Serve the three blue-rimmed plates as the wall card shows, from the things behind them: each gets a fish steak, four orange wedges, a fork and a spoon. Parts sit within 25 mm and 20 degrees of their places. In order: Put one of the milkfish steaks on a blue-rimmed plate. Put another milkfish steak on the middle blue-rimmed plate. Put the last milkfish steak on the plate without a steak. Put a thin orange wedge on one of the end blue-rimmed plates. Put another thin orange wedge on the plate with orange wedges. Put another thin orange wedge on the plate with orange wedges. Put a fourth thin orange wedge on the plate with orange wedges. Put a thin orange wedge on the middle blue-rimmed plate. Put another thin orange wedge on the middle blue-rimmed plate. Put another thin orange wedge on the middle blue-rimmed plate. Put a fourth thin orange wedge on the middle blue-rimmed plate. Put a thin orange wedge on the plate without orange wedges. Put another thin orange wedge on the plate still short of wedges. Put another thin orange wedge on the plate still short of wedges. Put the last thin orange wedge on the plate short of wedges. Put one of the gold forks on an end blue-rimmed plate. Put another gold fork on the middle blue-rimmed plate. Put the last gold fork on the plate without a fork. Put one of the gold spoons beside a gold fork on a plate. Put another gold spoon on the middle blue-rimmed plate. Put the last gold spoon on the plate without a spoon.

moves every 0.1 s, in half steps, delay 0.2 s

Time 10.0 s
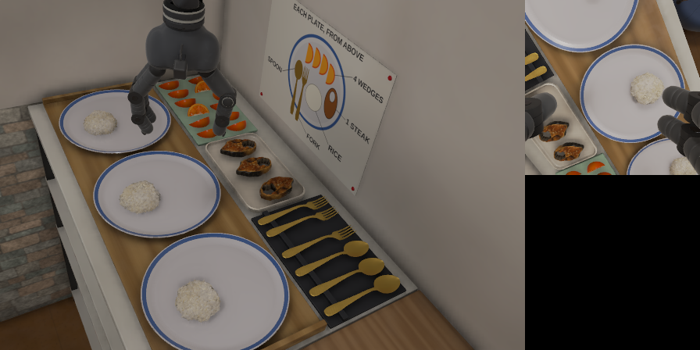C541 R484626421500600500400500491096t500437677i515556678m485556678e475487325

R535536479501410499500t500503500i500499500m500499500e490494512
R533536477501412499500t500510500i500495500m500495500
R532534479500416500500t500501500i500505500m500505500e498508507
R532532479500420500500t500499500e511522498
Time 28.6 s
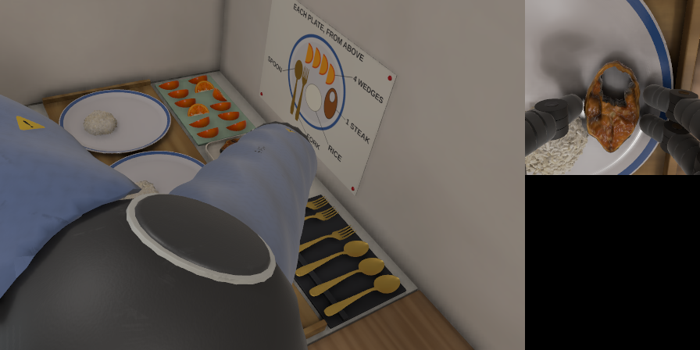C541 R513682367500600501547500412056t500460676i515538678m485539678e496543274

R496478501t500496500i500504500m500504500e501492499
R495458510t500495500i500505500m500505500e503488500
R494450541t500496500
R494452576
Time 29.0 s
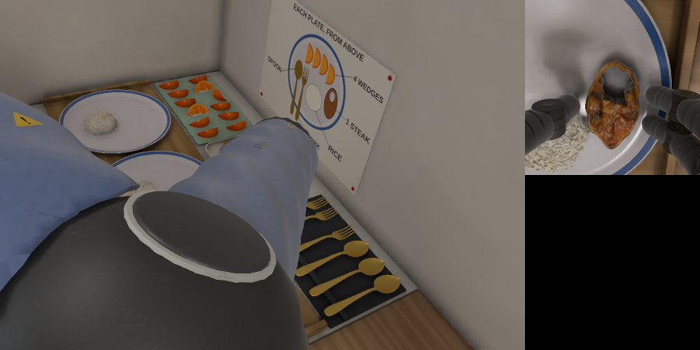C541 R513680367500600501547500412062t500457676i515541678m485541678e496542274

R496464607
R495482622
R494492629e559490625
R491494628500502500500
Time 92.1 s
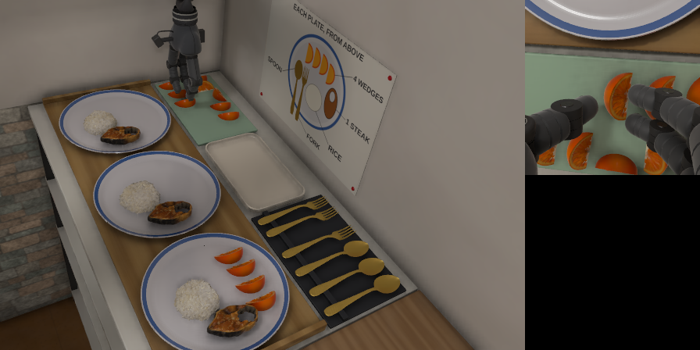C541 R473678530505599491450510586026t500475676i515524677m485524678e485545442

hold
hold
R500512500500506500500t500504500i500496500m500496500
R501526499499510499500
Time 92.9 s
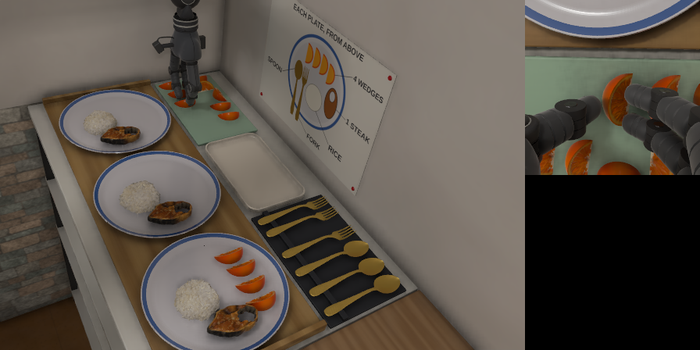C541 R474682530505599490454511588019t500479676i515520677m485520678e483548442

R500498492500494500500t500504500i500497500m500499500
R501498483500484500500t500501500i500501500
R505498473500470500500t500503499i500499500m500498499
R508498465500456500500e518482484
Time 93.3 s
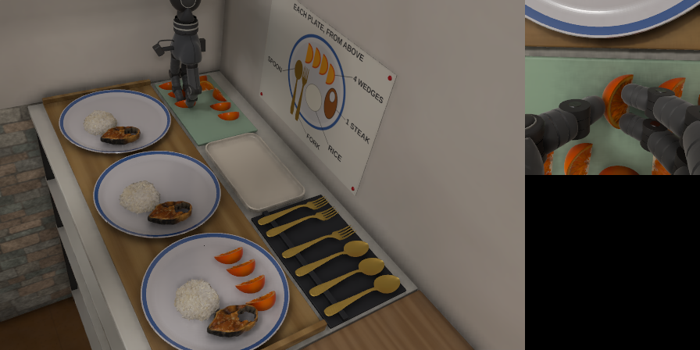C541 R474683529505599491452511587013t500482677i515517678m485518678e484549442

R509498459500440500500e521472478
R510498458500430500500t500502499
R509498459500426500500
R509498459500426500500
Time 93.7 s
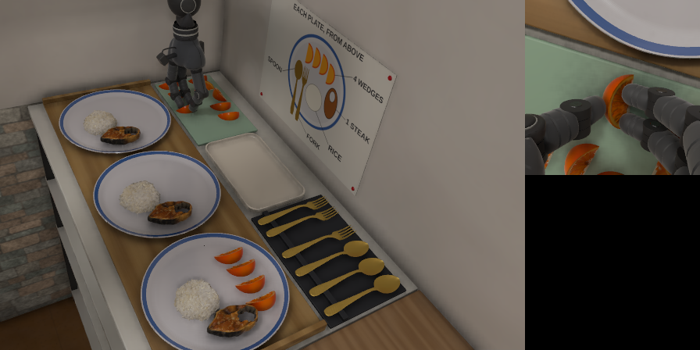C541 R476683523508599493427510567013t500482677i515518678m485518678e489544437

R509500459497426500500
R510500461497426500500
R509498459500426500500e532500452
R510498458500428500500
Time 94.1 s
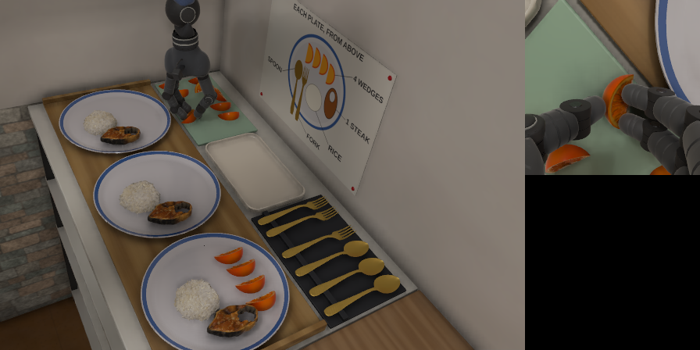C541 R479683514510599498402511518013t500482677i515518678m485517677e494537429

R510500458500438500500
R509498462500448500500e529514452
R505498470500464500500
R505500479500478500500
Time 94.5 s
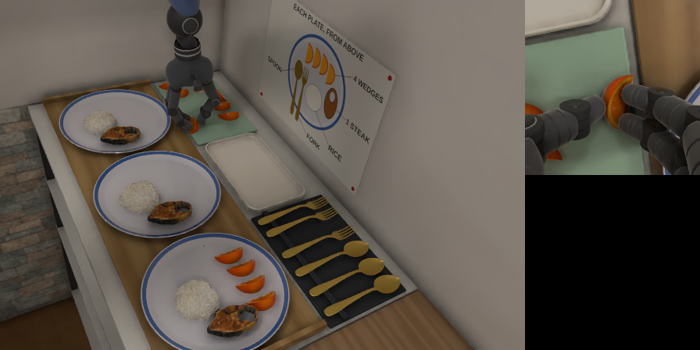C541 R481683505510599503407511466013t500482677i515518678m485517677e500534419

hold
R499498496
hold
hold
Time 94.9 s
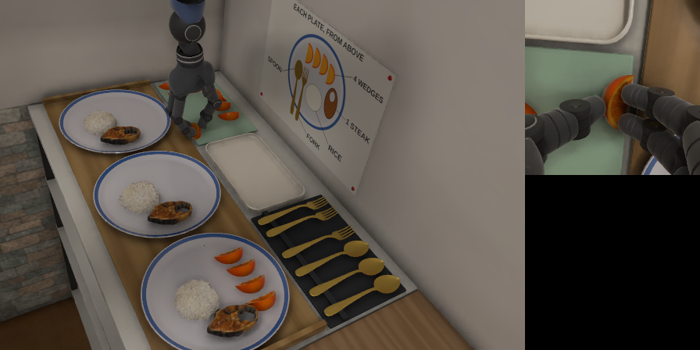C541 R482683501509599505415510448013t500482676i515518678m485517677e504536413

R494500497503500494500t500503499e503512497
R492502497507500490500t500500499i500500499m500501500
R490504495508502488500t500496500i500504500m500505501e506526489
R493504495508502488500t500494500i500506500m500507501e506532486
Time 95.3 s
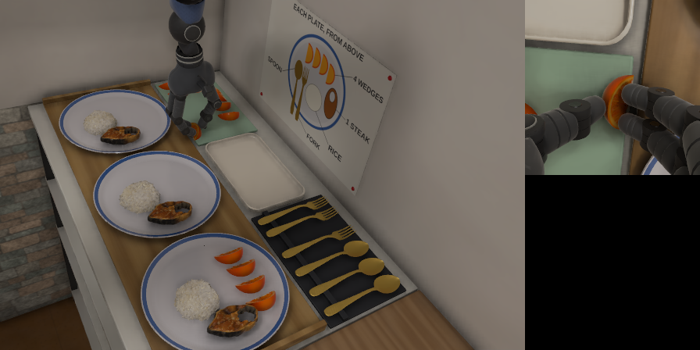C541 R482683501510599506415512448013t500482676i515518678m485517677e504536412

Rt500494500i500506501m500507501e505522490
hold
R494500500i500504501m500505501
Ri500505501m500506501
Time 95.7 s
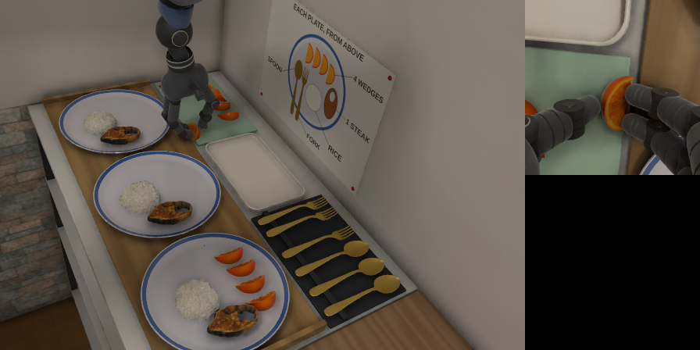C541 R482684500517598511416520449023t500476677i515521677m485521678e505540410

Rt500504500i500499501m500499501
Ri500497501m500497501
R494500503t500505500
Rt500505500i500496500m500496500
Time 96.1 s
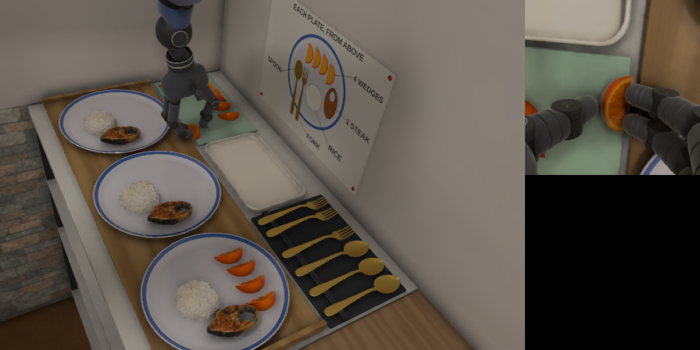C541 R482684500518598511416521449022t500476676i515521677m485520677e505540410

Rt500500501i500496500m500496500
R497498503t500501500i500499500m500499500
R499496501t500505498i500498499m500498499
R499490501
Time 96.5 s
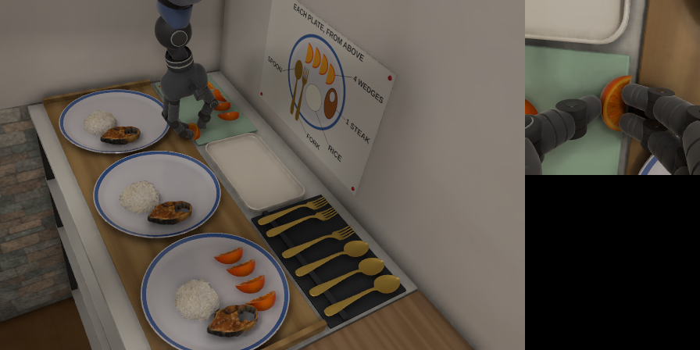C541 R481684500517598511416520449017t500478677i515517678m485517678e505540410

R497480500t500507498i500496499m500496499
R497464500
R497454500t500504499
R497468500m500495498
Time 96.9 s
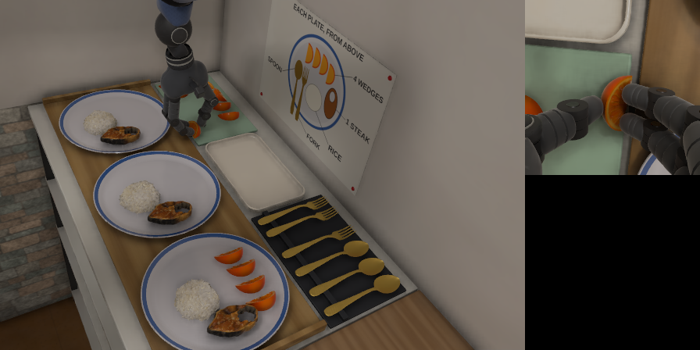C541 R481682500518598511416521449015t500480676i515518678m485518678e505539410

hold
hold
hold
hold
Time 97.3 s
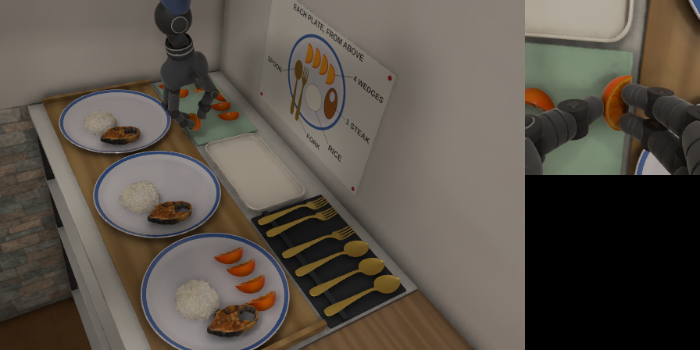C541 R481677500518598511416521449015t500480677i515518678m485518678e506536408

R498482486500510500500
R501468466500522500500
R507468434500546500500e516490464
R511476406500570500500e519496455
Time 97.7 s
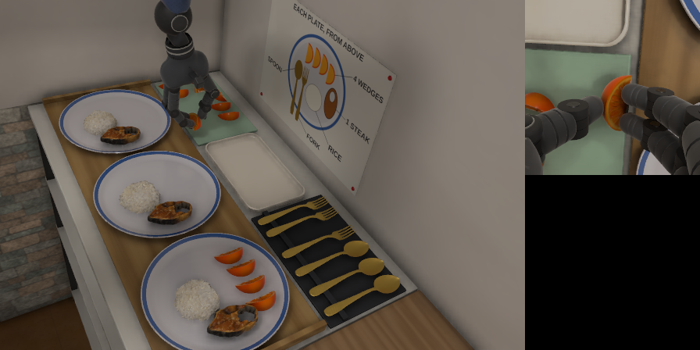C541 R482675498518598510414521454015t500480677i515518678m485518678e506535408

R514486386499586499500
R518496378499592499500
R518500375497592500500
R518500375497592500500e523512424
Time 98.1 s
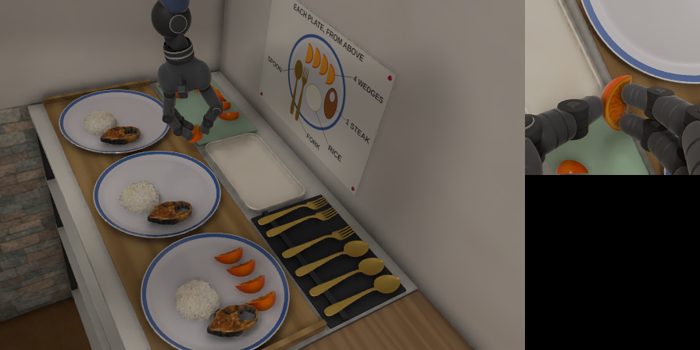C541 R485671477521598500402521505015t500480677i515518678m485518678e511534397

R516504382497590500500e518510426
R514512392497582500500e517516421
R512526410497566500500e513526431
R508538430499550501500e506530451
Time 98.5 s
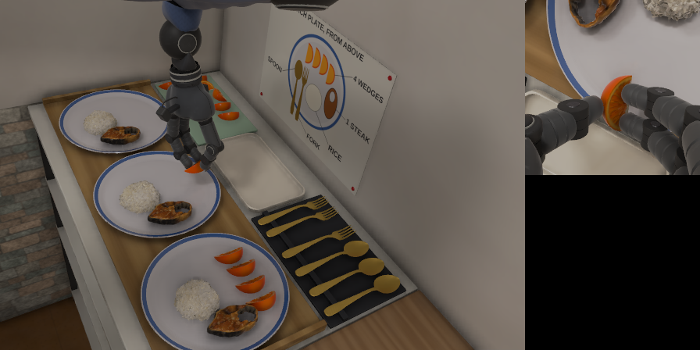C541 R489672450516598487427521565015t500480677i515518678m485518678e516537379

R504542461499530501500e502526476
R499538484e500522494
R497520500499502499500
R497504500
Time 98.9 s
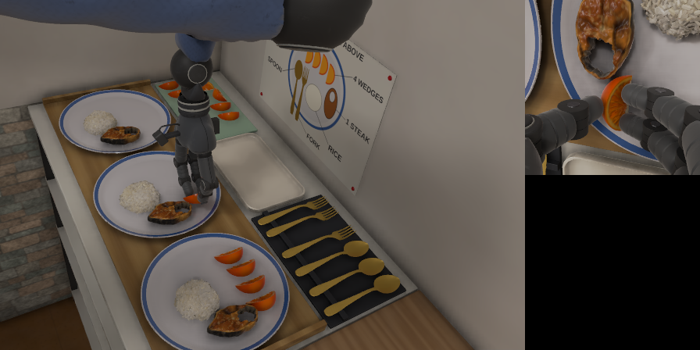C541 R491680438510598482451521585015t500480677i515518678m485518678e517542368

hold
hold
Rt500503499i500497499m500497499
R497496500t500501500i500499500m500499500
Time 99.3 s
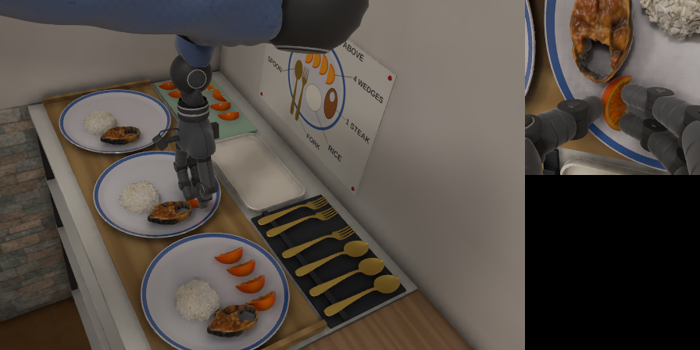C541 R491682438511598481451521585015t500480677i515517678m485518678e517543369

Rt500499500i500501500m500501500
Rt500498500i500502500m500502500
Rt500497500i500504500m500504500
Rt500496500i500505500m500505500
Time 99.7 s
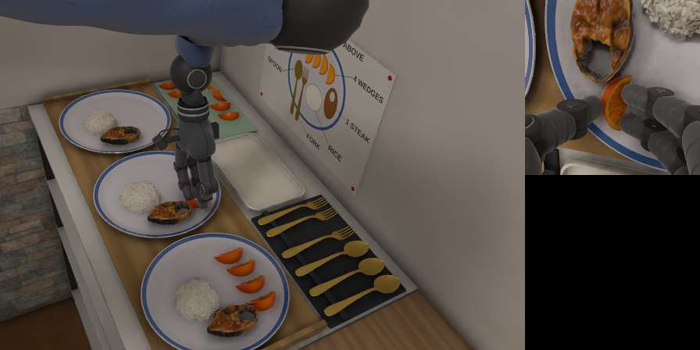C541 R491682438511598481451521585017t500479677i515518678m485518678e517543369

Ri500505500
Rm500503500
R497494500i500503500m500503500
R498476504
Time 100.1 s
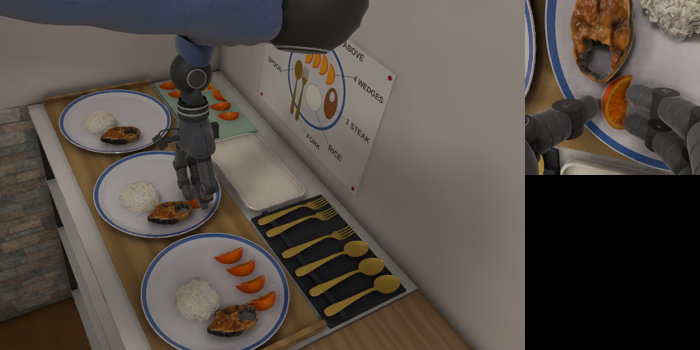C541 R491682438511598482451521585025t500475677i515522678m485522678e517543369

R501458513i500501500m500501500
R504450545503504500500e498474521
R508452585504506502500e492454562
R514468612504506502500i500499500m500499500e482460590
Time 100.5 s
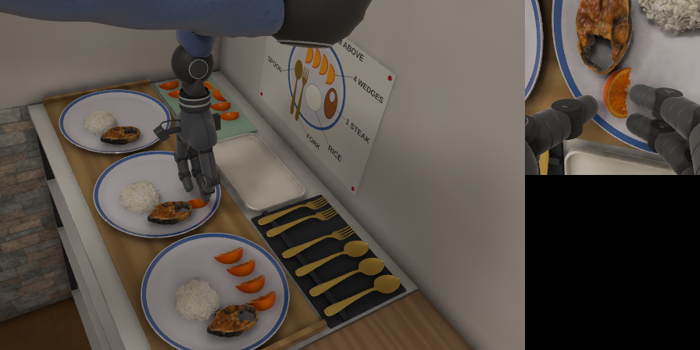C541 R491677440510598482451521585027t500475677i515525678m485525678e517541369

R516482627504506502500
R518492631504508502500
R518494631504508502500e471510598
R516498629504508502500
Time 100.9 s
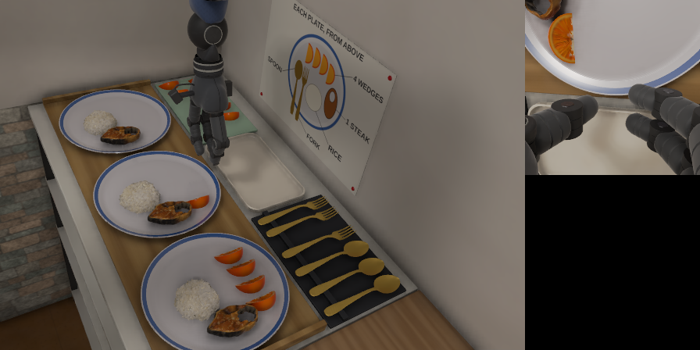C541 R495671465508598484455518588027t500475677i515524678m485524678e514534386

R516496632506508500500
R515496631508508500500e458518596
R515500625508508500500e454518594
R515506614507506499500e450524593
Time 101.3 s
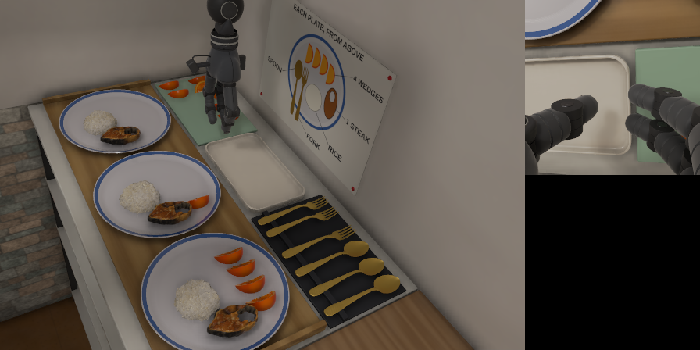C541 R499671494505599486461515591027t500475677i515524678m485524678e506537408

R512516595504506499500
R507522564504504499500
R502534531
R501520510
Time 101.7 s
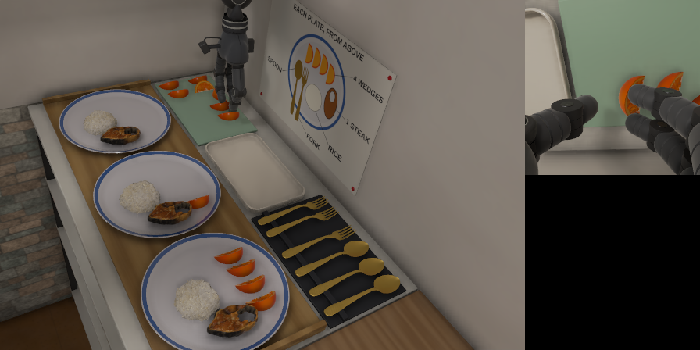C541 R503673518503599489466512593027t500475677i515524678m485524678e495540428

R499506499
hold
hold
R499512499t500505500i500496500m500496500
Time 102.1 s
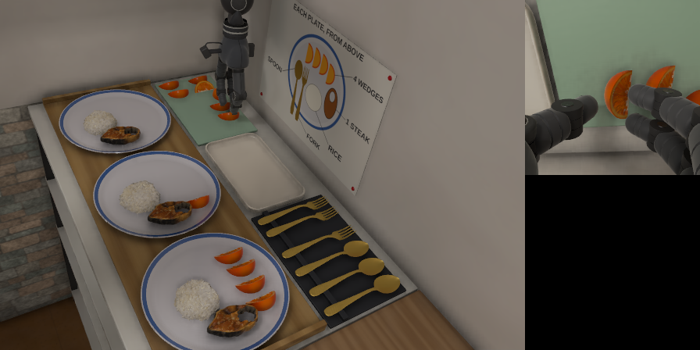C541 R503678520504599490466511593027t500475677i515524678m485524678e492544432

R499526499503502500500t500506500i500495500m500495500
R499526499t500506500i500495500m500495500
R500516497t500506500i500495500m500495500
Rt500506500i500495500m500495500
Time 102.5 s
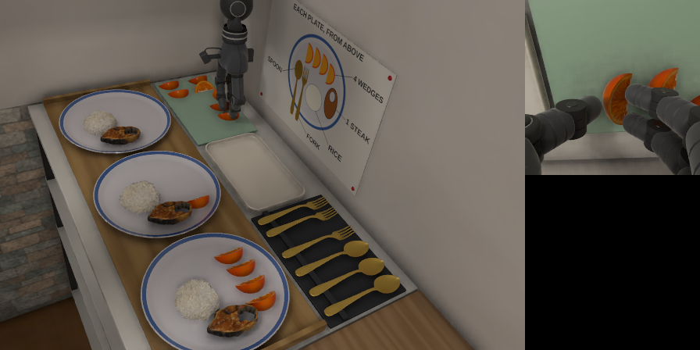C541 R503682521503600491466510594018t500479677i515520678m485520678e492547431

R494500497t500506500i500495500m500495500
Rt500502499i500499500m500499500
R496500496499498499500t500503498i500498499m500498499
R493500493499492499500
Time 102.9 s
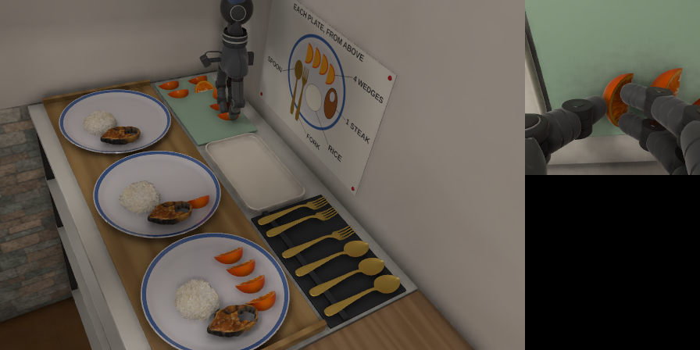C541 R503683520503600491467509594011t500483678i515516679m485517679e493548431

R486500488499482501500
R478500479499466501500
R471500475500450500500e509482492
R469500472499434499500e507474490
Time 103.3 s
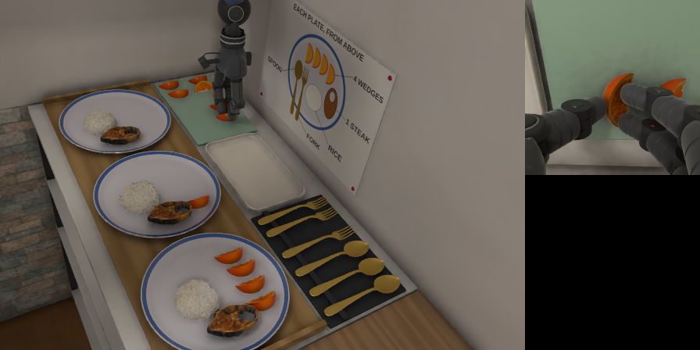C541 R502683519504600491457510590011t500483677i515517678m485517678e493547430

R467500470499424499500e507470490
R467500470499422501500
R470500471499420501500
R471500472499420499500
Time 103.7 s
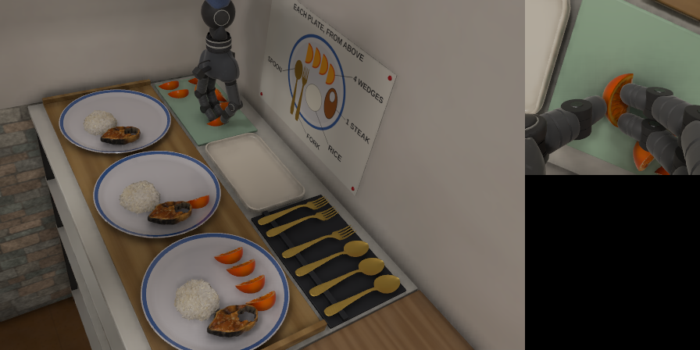C541 R496683513509599495419510558011t500483677i515516678m485516678e496541427

R469500472499420499500
R467500470499420501500e526528457
R470500471499422501500e527532453
R471502469500432500500
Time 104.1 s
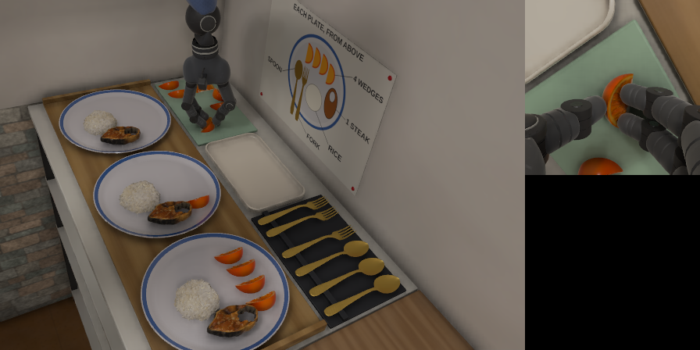C541 R490683508511599500401511502011t500483677i515516678m485516678e499534423

R470502473500442500500
R474500478500458500500e514522474
R481500485500476500500e512530475
R490502490500488500500
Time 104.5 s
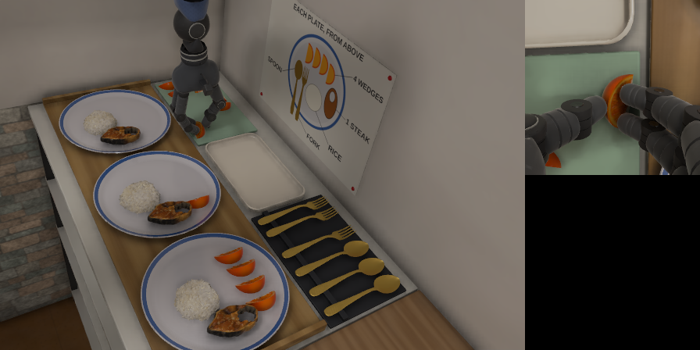C541 R484683502509599505411511455010t500483677i515516678m485516678e503536415

hold
hold
hold
R494502497503502494500t500502500i500499500
R493504495505502490500t500499500i500499500m500499500
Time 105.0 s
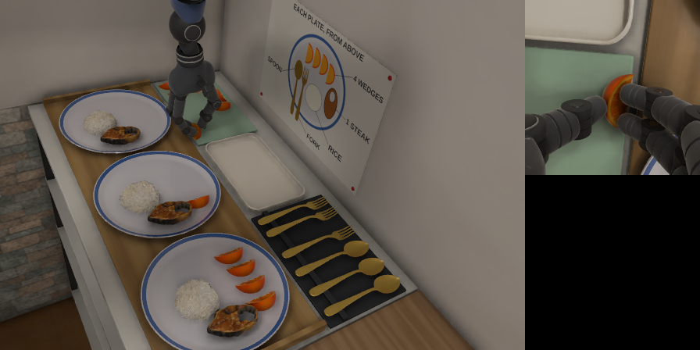C541 R483683501509599505415511448010t500483677i515516678m485516678e505538411

R492506494506500489500t500499500i500502500m500502500
R492508494506500489500t500498499i500504500m500503500
R493508495505502493500t500497499i500505500m500505500
Rt500494499i500508500m500508500
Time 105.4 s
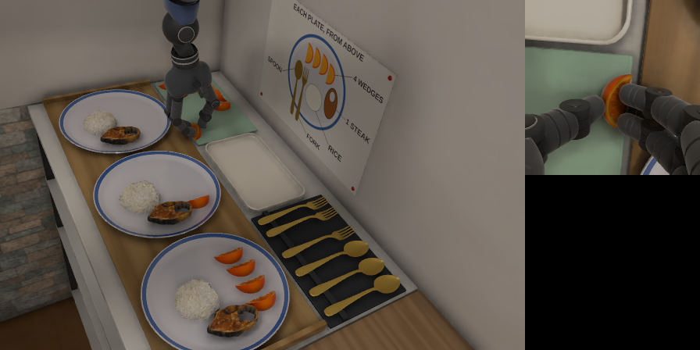C541 R482683500514599508416517449012t500481677i515516678m485516678e505538411

Rt500495500m500507501
Rt500496500i500508501m500508501
Rt500504500i500501502m500501502
Ri500499502m500499502
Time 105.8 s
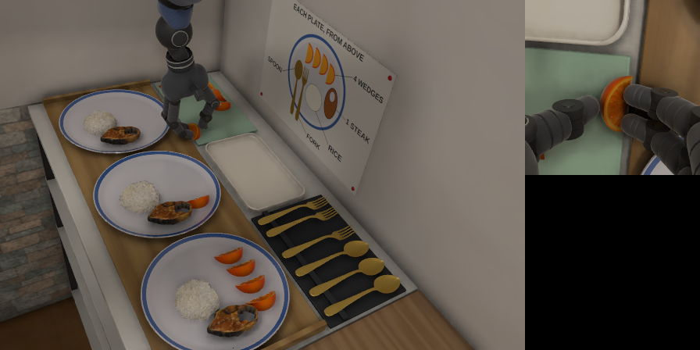C541 R482684500517598510416520450022t500475676i515520676m485520677e505539411

R494500500
Rt500504500i500497501m500497501
Rt500499500i500496500m500501500
R499500501t500501500i500501500m500501500
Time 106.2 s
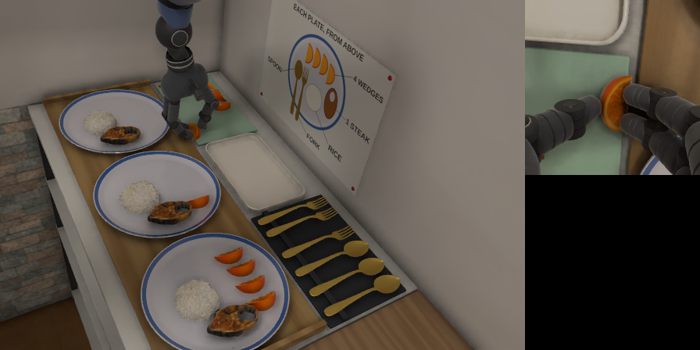C541 R481684500517598510416520450018t500478676i515519677m485518678e505539411

R499498501t500504498i500499499m500498499
R499490501t500506498m500497499
R497480500501500499500i500498499
R497464500
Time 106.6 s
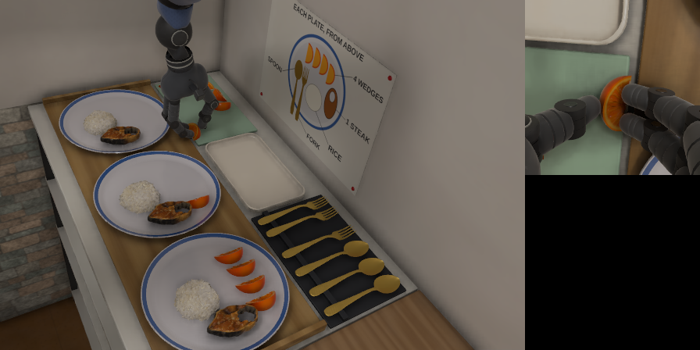C541 R481684500517598510416520450017t500478677i515518677m485518678e505539411

R496456498t500503499i500497499m500496499
R496468498
hold
hold
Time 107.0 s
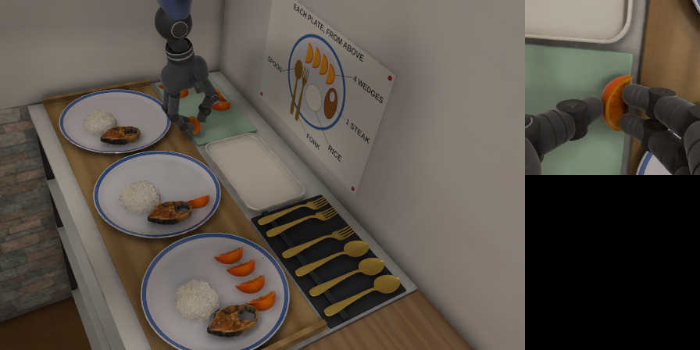C541 R481678500518598511416521450016t500480676i515518677m485518678e506536409

hold
R499482490499510499500
R500468473500522500500e506486486
R502468443500546500500
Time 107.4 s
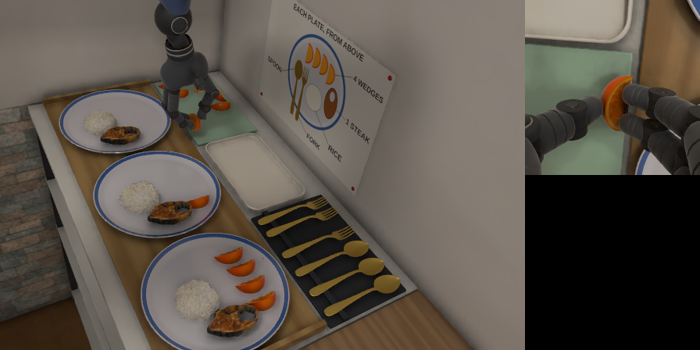C541 R481677500518598511416521450016t500480676i515518677m485517678e506535409

R505476417500568500500
R505486403500582500500e517508460
R507494396499590499500
R507498393497592500500
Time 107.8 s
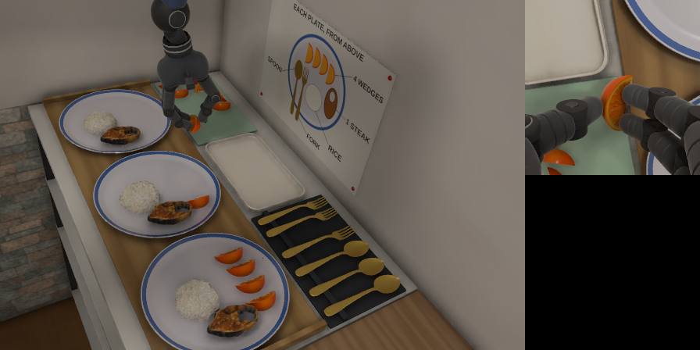C541 R482671489520598505404521480016t500480676i515518677m485517678e508533402

R507502393497590500500
R508504397497586500500e519512441
R508510405497580500500e516512441
R505526420497568500500e512524451
